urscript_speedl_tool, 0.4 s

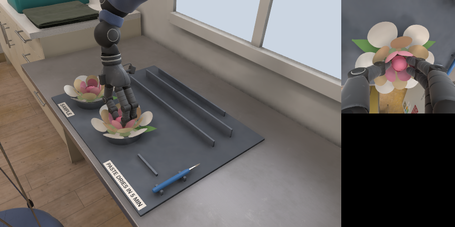R -149 563 735, 11 97 -24, 69 -24 -68, 39, tips 0 -31 177, 15 29 178, -15 33 178. Base. Camera 634, 2 60 80, 100 -3 0

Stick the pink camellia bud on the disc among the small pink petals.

speedl(in_tool([-0.003, 0.002, -0.003, -0.01, 0.18, -0.01]), a=5)
rq_move(192)
set_thumb([0.000, 0.003, 0.000])
set_index([0.000, 0.000, 0.000])
set_middle([0.000, -0.005, 0.000])
set_base([0.000, 0.000, 0.000])
